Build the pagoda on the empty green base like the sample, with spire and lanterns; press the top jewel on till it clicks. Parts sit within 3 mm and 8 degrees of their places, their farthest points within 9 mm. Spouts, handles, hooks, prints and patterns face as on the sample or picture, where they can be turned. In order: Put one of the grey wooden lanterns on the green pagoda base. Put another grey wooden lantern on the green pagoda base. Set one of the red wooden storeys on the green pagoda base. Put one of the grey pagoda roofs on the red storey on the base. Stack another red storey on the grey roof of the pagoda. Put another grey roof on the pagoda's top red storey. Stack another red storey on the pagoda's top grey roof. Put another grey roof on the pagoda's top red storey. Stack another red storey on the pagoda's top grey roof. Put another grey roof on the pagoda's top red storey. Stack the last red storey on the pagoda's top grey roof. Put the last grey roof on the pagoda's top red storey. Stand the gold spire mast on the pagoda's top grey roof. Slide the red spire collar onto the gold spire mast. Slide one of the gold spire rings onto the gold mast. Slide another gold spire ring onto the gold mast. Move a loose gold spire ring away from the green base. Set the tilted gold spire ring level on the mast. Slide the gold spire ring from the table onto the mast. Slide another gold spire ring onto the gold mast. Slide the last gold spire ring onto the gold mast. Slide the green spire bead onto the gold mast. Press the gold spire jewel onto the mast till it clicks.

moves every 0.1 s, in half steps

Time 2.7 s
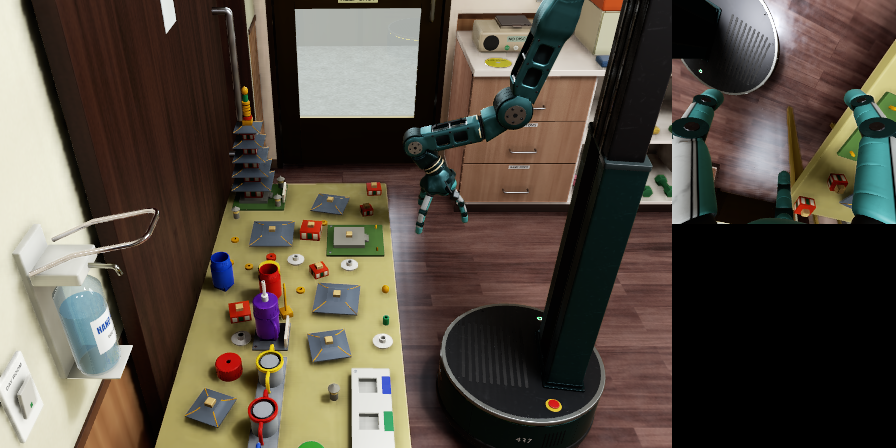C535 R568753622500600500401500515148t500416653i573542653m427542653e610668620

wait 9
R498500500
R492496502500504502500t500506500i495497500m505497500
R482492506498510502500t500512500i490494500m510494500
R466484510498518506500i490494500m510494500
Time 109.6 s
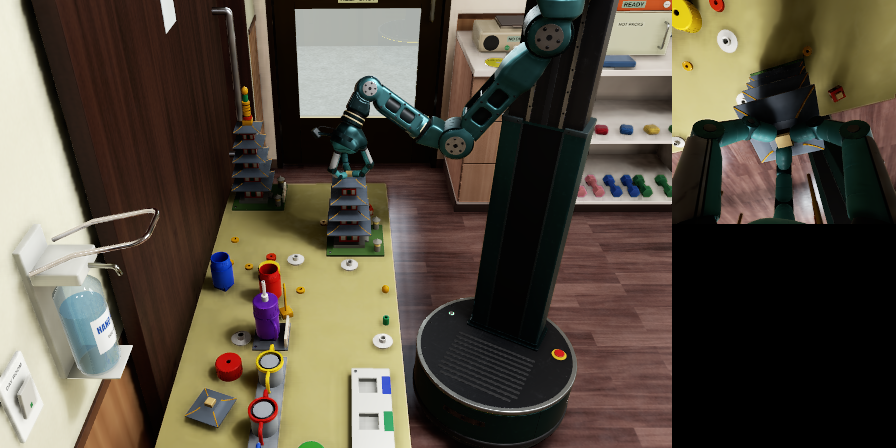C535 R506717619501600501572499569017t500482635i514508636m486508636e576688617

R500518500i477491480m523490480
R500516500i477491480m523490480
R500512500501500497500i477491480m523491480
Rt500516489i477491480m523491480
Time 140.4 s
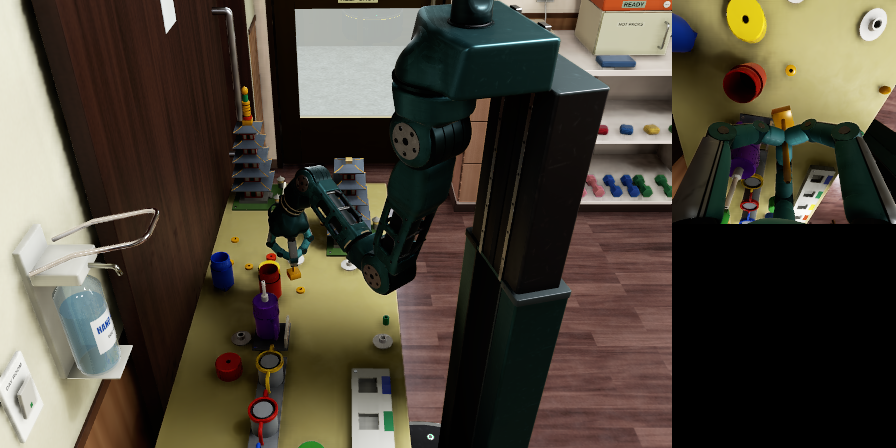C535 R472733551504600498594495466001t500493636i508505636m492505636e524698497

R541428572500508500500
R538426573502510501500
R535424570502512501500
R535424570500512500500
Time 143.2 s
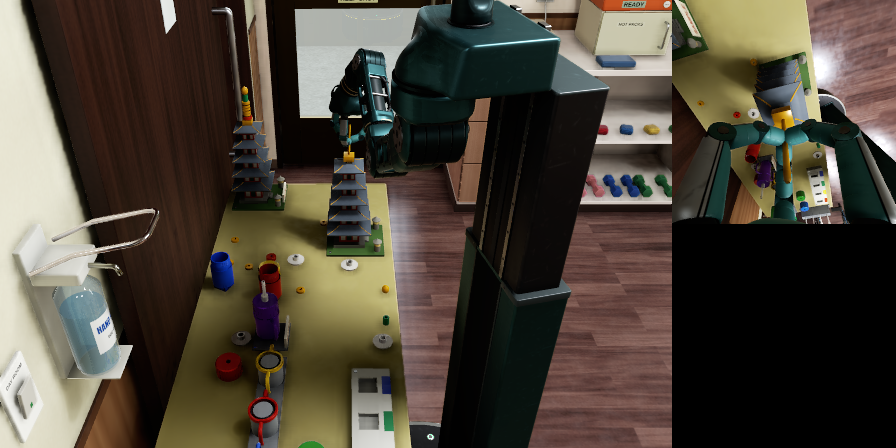C535 R506692619502600498570497429001t500493636i508505636m492505636e526664549

R500516500
R501518498
R501518498
hold
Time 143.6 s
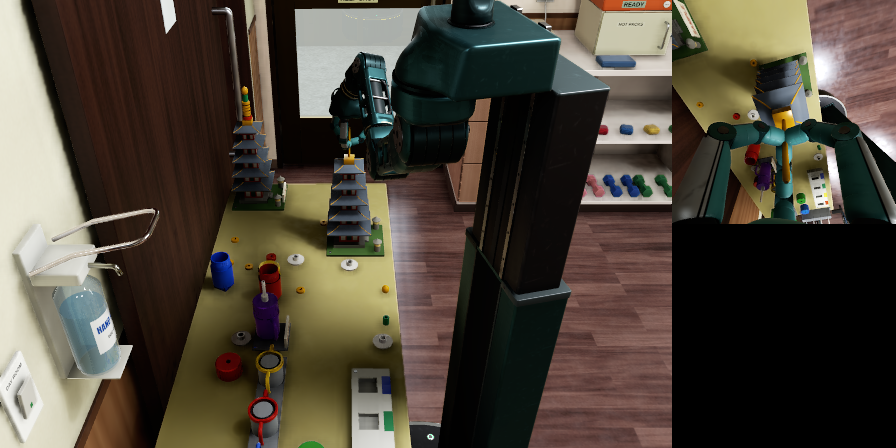C535 R506694619502600499570498429001t500493636i508505636m492505635e526665549

hold
R500504500t500509493i487493489m513493489
R500500500t500503498i495497497m505497497
R500498500t500499500i500500501m500500501
Rt500498500i501501500m499501500
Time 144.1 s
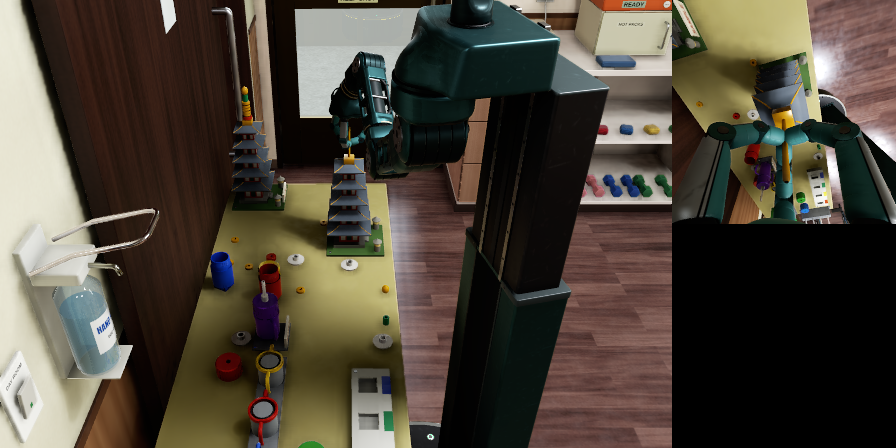C535 R506694619502600498570497429002t500492636i508505636m491505636e526665549

R501486498t500498500i502501500m498501500
R501470498t500498499i502501499m498501499
R500448500t500494499i505503499m495503499
R500434500t500493500i505503500m495503500
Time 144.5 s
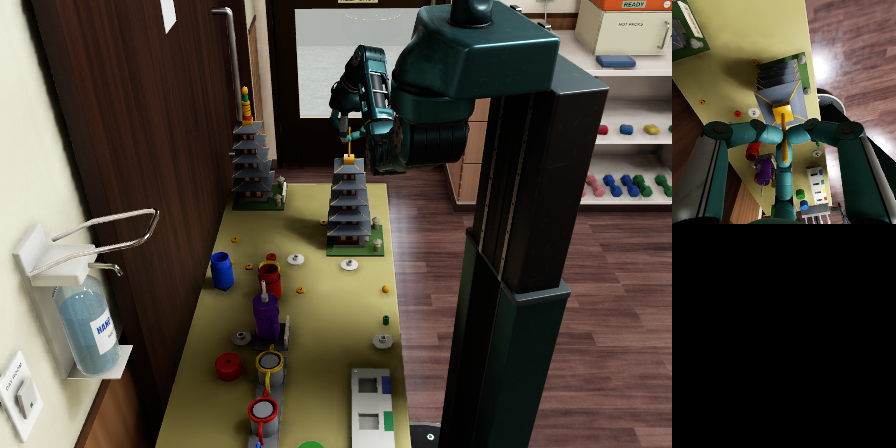C535 R506688619502600498570497429008t500488636i511506636m489506635e526662551

R500428500t500495501i504502501m497502501
R498428499500498500500
R493434497500492500500
R481442493500486500500
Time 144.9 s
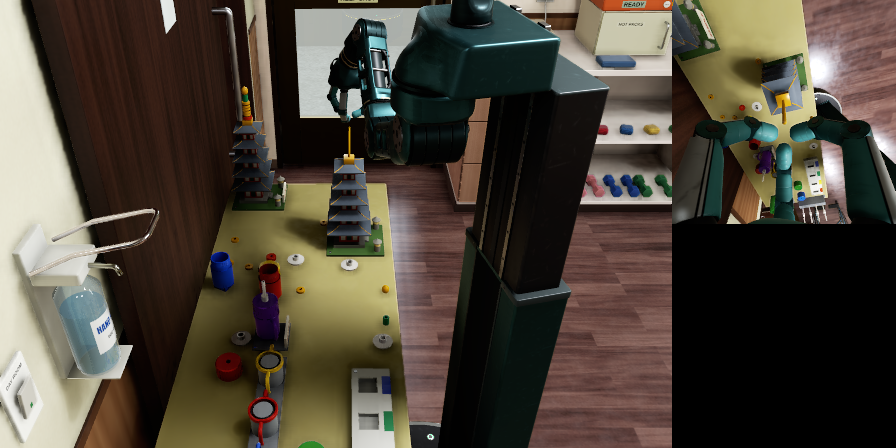C535 R505673618502600498572498431017t500483636i514508636m486508636e525654555

R458452486500476500500
R438462478500468500500t500497500i502501500m498501500
R425482473500466500500t500492500i507504500m493504500
R423502472499464502500t500490500i509505500m491505500
